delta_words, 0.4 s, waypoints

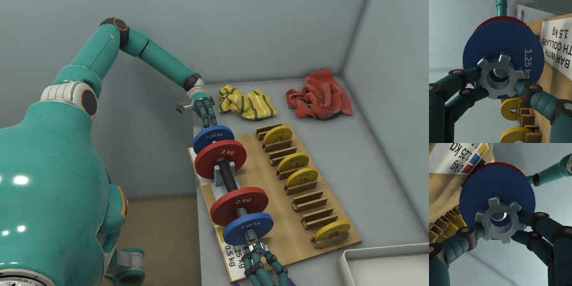R 92 719 296, -32 2 95, -68 -70 -21, 31, tips 0 -25 144, 12 26 147, -12 19 144. L -21 725 689, 29 -2 -96, 8 100 0, 30, tips 0 23 144, 12 -29 146, -12 -20 145. Base. Camera 826, -1 76 66, 100 1 0

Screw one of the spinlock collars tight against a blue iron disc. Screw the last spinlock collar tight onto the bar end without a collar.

R left 5 down 2 away 24 ccw 1 close 15t500529487i500468486m500490498 L right 8 down 4 near 19 tipaway 0 close 15t500472487i500531488m500515496 B500500500
